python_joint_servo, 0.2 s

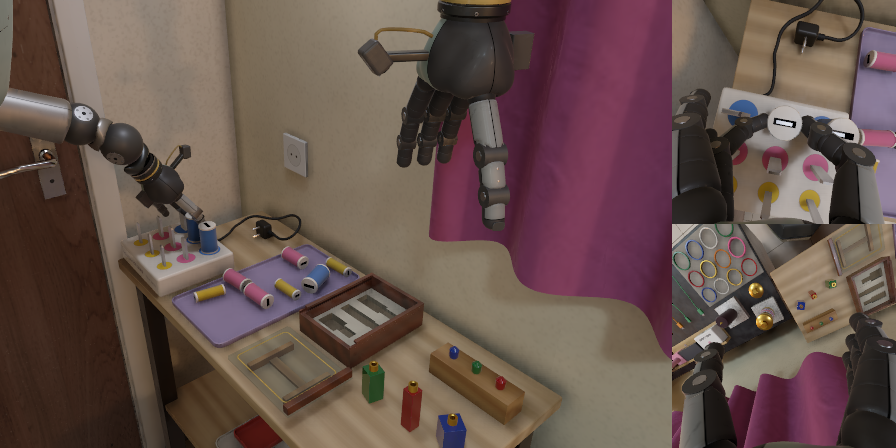R joints 120 22 -118 101 -69 25 76, 529 -109 452, 0 0 -100, 0 100 0, 126, tips 0 -75 145, 23 74 147, 0 74 147, -23 74 147. L joints -47 28 28 104 -22 -32 147, 285 577 103, 47 28 -84, 52 -86 0, 29, tips 0 25 144, 23 -80 144, 0 -22 146, -23 -82 144. Torso joints 924. Base. Camera 283 -573 673, 24 85 -47, 96 -27 0
right.servo_j([2.102, 0.383, -2.065, 1.755, -1.207, 0.430, 1.329])
right.gripper.move(0.126)
right.move_thumb(0.000, -0.075, 0.145)
right.move_index(0.023, 0.074, 0.147)
right.move_middle(0.000, 0.074, 0.147)
right.move_ring(-0.023, 0.074, 0.147)
left.servo_j([-0.825, 0.491, 0.497, 1.819, -0.383, -0.565, 2.567])
left.gripper.move(0.029)
left.move_thumb(0.000, 0.025, 0.144)
left.move_index(0.023, -0.080, 0.144)
left.move_middle(0.000, -0.022, 0.146)
left.move_ring(-0.023, -0.082, 0.144)
torso.move(0.924)
base.move(0.000, 0.000, 0.000)

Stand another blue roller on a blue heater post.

left.servo_j([-0.825, 0.492, 0.498, 1.823, -0.388, -0.570, 2.572])
left.gripper.move(0.016)
left.move_thumb(0.000, 0.026, 0.144)
left.move_index(0.023, -0.080, 0.145)
left.move_middle(0.000, -0.022, 0.147)
